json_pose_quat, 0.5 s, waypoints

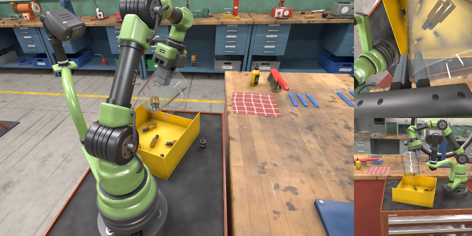R 234 194 241, -40 7 -91, 86 36 -35, 9. Camera -64 -323 504, 46 69 -57, 81 -58 -4
{"arm": {"position": [0.234, 0.194, 0.241], "rotation": [0.188, -0.557, -0.804, 0.088], "gripper": 0.009}}

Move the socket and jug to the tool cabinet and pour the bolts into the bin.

{"arm": {"position": [0.188, 0.259, 0.210], "rotation": [0.401, -0.589, -0.701, 0.025], "gripper": 0.000}}
